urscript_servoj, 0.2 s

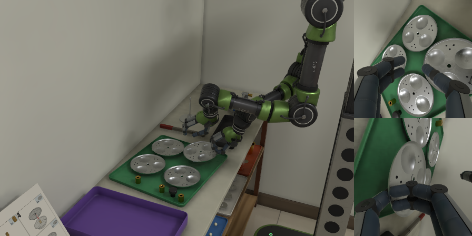R joints -58 8 72 -13 -68 34, 442 193 73, 76 35 -55, 46 30 83, 0, tips 0 -27 146, 12 -22 115, -12 -23 114. L joints 14 -5 106 25 -104 13, 510 247 163, 63 -10 -77, -69 -53 -49, 29, tips 0 24 146, 12 -22 147, -12 -22 147. Torso joints 826. Base. Camera 6 1626 964, 34 -83 -45, -92 -39 2
servoj([-1.0102, 0.1426, 1.2495, -0.2187, -1.1782, 0.5899]) # right
rq_move(255) # right
set_thumb([0.000, -0.027, 0.146]) # right
set_index([0.012, -0.022, 0.115]) # right
set_middle([-0.012, -0.023, 0.114]) # right
servoj([0.2501, -0.0906, 1.8553, 0.4441, -1.8089, 0.2238]) # left
rq_move(196) # left
set_thumb([0.000, 0.024, 0.146]) # left
set_index([0.012, -0.022, 0.147]) # left
set_middle([-0.012, -0.022, 0.147]) # left
set_torso([0.826])
set_base([0.000, 0.000, 0.0000])

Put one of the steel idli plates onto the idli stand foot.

servoj([-0.9684, 0.0079, 1.4212, -0.2407, -1.0595, 0.5825]) # right
set_thumb([0.000, -0.021, 0.146]) # right
set_index([0.012, -0.024, 0.113]) # right
set_middle([-0.012, -0.027, 0.110]) # right
servoj([0.2114, -0.1803, 2.0959, 0.4611, -1.8379, 0.5158]) # left
rq_move(195) # left
set_base([0.000, 0.000, -0.0002])
